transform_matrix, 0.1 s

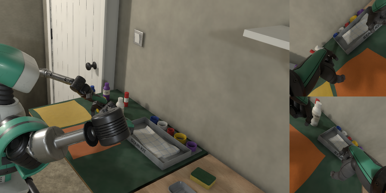R 511 -111 83, 3 4 -100, 99 15 3, 37, tips 15 11 124, 15 83 125, 6 43 74, -10 40 66, -21 39 60. L 522 85 88, 5 -4 -100, -98 17 -6, 38, tips 15 -10 125, 15 -83 125, 6 -43 74, -10 -41 66, -21 -39 59. Base. Camera -171 -977 850, 61 66 -44, 77 -63 11
right matrix: -0.147 0.989 0.027 0.511 0.988 0.145 0.043 -0.111 0.039 0.033 -0.999 0.083; gripper: 0.037; thumb: 0.015 0.011 0.124; index: 0.015 0.083 0.125; middle: 0.006 0.043 0.074; ring: -0.010 0.040 0.066; little: -0.021 0.039 0.060
left matrix: -0.176 -0.983 0.050 0.522 -0.984 0.174 -0.041 0.085 0.032 -0.056 -0.998 0.088; gripper: 0.038; thumb: 0.015 -0.010 0.125; index: 0.015 -0.083 0.125; middle: 0.006 -0.043 0.074; ring: -0.010 -0.041 0.066; little: -0.021 -0.039 0.059
base: 0.000 0.000 0.000

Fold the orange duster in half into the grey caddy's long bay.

right matrix: -0.137 0.991 0.002 0.468 0.990 0.137 0.041 -0.077 0.040 0.007 -0.999 0.071; index: 0.015 0.082 0.125; middle: 0.006 0.043 0.075
left matrix: -0.183 -0.983 0.014 0.480 -0.983 0.183 -0.036 0.121 0.033 -0.020 -0.999 0.074
